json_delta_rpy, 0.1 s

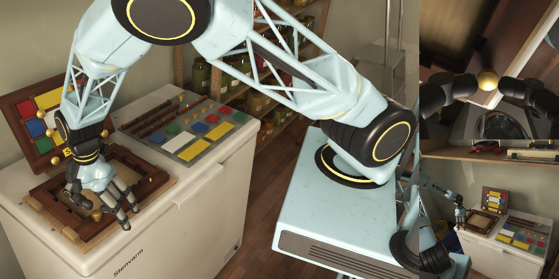R 645 171 926, 0 0 -100, -99 -16 0, 21, tips 0 -24 158, 30 95 176, 0 20 160, -30 95 176. Base. Camera 141 690 1649, 28 -76 -58, -93 -37 4

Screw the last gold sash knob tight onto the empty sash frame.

{"arm": {"position": {"x": 2.9, "y": -21.6, "z": 6.0}, "rotation": {"roll": 0.1, "pitch": 0.2, "yaw": 2.9}, "grip": 0.19, "thumb": {"thumb_x": 0.0, "thumb_y": -1.3, "thumb_z": 0.0}, "index": {"index_x": 0.0, "index_y": 8.6, "index_z": -4.5}, "middle": {"middle_x": 0.0, "middle_y": 2.5, "middle_z": -0.1}, "ring": {"ring_x": 0.0, "ring_y": 8.7, "ring_z": -4.6}}}
